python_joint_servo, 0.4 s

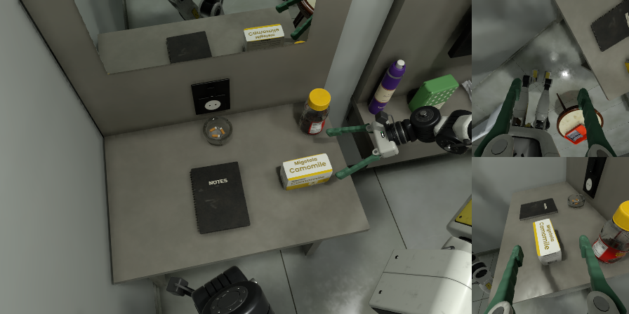R joints 57 110 -92 98 34 42 75, 383 -639 118, 68 52 -52, 62 -79 1, 124. L joints 159 -9 -90 100 -75 35 -156, 378 -93 312, -1 0 -100, 0 -100 0, 124. Torso joints 377. Camera 333 -45 1120, 25 -38 -89, -84 -55 0
right.servo_j([1.000, 1.921, -1.604, 1.703, 0.587, 0.739, 1.302])
right.gripper.move(0.124)
left.servo_j([2.780, -0.166, -1.570, 1.747, -1.318, 0.614, -2.718])
left.gripper.move(0.124)
torso.move(0.377)

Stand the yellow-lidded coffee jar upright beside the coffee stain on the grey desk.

right.servo_j([1.161, 1.965, -1.893, 1.697, 0.845, 0.593, 1.477])
left.servo_j([2.780, -0.165, -1.569, 1.748, -1.318, 0.613, -2.718])
